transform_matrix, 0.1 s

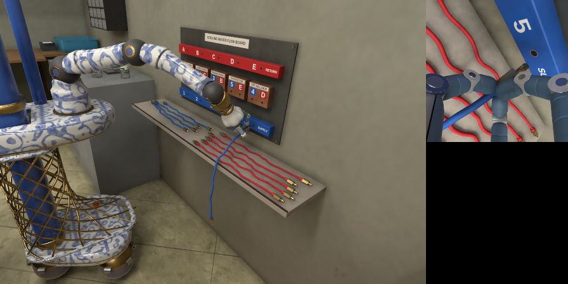R 641 -464 873, 67 5 -74, 45 -82 34, 6, tips 0 -9 133, 6 4 126, -12 11 133. Base. Camera 2 -1203 1314, 49 74 -46, 85 -53 4
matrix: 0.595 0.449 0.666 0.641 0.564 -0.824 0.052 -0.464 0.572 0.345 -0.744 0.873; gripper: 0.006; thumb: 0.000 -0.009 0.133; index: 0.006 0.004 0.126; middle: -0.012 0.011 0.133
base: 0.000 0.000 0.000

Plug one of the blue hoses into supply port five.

matrix: 0.606 0.433 0.667 0.652 0.552 -0.833 0.040 -0.461 0.573 0.343 -0.744 0.871; gripper: 0.000; thumb: 0.000 0.000 0.127; middle: -0.003 0.002 0.125
base: 0.000 0.000 0.001
